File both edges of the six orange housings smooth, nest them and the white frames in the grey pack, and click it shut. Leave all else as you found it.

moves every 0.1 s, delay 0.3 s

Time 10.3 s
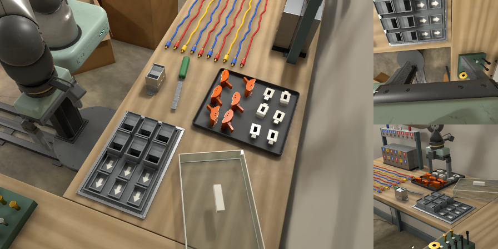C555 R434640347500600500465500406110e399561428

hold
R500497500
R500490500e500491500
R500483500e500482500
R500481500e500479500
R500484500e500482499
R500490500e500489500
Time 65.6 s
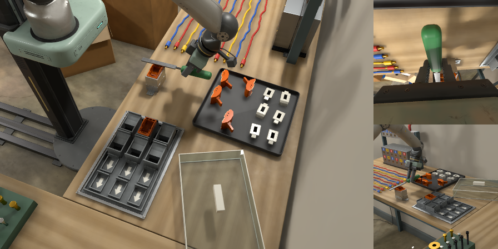C555 R501685435457589516467501406025e454580434

R474497510499500497500
R477498508499500498500
R496500500499500498500
R516502493
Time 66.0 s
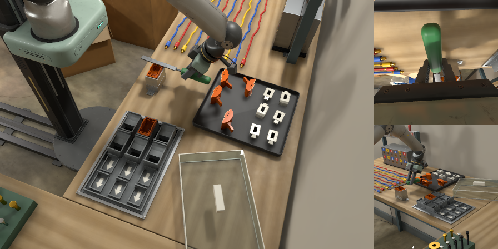C555 R500689436451585518466500406026e457585434

R526504489500500498500
R523503489499500498500
R503500496499500498500
R483498505499500497500
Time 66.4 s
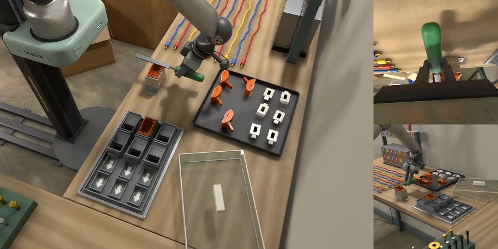C555 R497689437453586517467500406026e455582434

R473496507
R476496506499499498500e483480499
R495499498499499498500
R515501491499500498500
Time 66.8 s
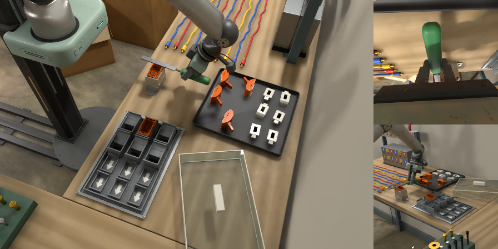C555 R500689436455588517466500406026e455582434

R525503487499500498500
R522503488499499498500
R503500496499500498500
R483498504499500498500
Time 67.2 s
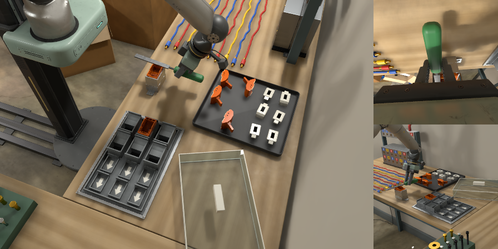C555 R499689435458589515466500406026e454581433

R472497505499500497500
R474498501
R493500492500500498500
R513503484499500498500
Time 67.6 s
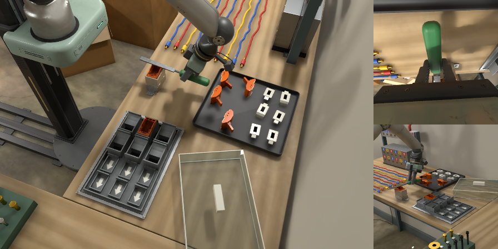C555 R499689433460590514466500406025e452579434

R522504479499500498500
R519504479499500497500
R499503485499500497500
R480503494498500496500
